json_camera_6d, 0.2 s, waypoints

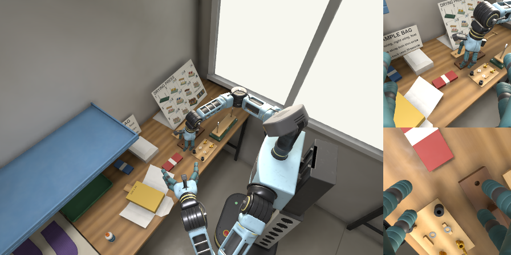R -37 91 1346, -22 61 76, -30 -78 55, 71, tips 19 -43 131, 19 43 131, -19 43 131, -19 -43 131. L -44 177 918, -22 -52 83, 97 -18 14, 112, tips 19 66 131, 19 -66 131, -19 -66 131, -19 66 131. Base. Camera 1231, -1 -62 -78
{"right": {"position": [-0.037, 0.091, 1.346], "rotation": [-0.929, 0.105, -0.355, -0.297, -0.783, 0.547], "gripper": 0.071, "thumb": [0.019, -0.043, 0.131], "index": [0.019, 0.043, 0.131], "middle": [-0.019, 0.043, 0.131], "ring": [-0.019, -0.043, 0.131]}, "left": {"position": [-0.044, 0.177, 0.918], "rotation": [-0.077, -0.837, -0.542, 0.973, -0.182, 0.144], "gripper": 0.112, "thumb": [0.019, 0.066, 0.131], "index": [0.019, -0.066, 0.131], "middle": [-0.019, -0.066, 0.131], "ring": [-0.019, 0.066, 0.131]}, "base": [0.000, 0.000, 0.000]}

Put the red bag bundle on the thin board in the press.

{"right": {"position": [-0.084, 0.137, 1.342], "rotation": [-0.802, 0.376, -0.463, -0.584, -0.654, 0.481], "gripper": 0.070, "thumb": [0.019, -0.044, 0.131], "index": [0.019, 0.044, 0.131], "middle": [-0.019, 0.043, 0.131], "ring": [-0.019, -0.044, 0.131]}, "left": {"position": [-0.044, 0.177, 0.918], "rotation": [-0.077, -0.836, -0.543, 0.973, -0.182, 0.143], "gripper": 0.112, "thumb": [0.019, 0.066, 0.131], "index": [0.019, -0.066, 0.131], "middle": [-0.019, -0.066, 0.131], "ring": [-0.019, 0.066, 0.131]}, "base": [0.000, 0.000, 0.000]}
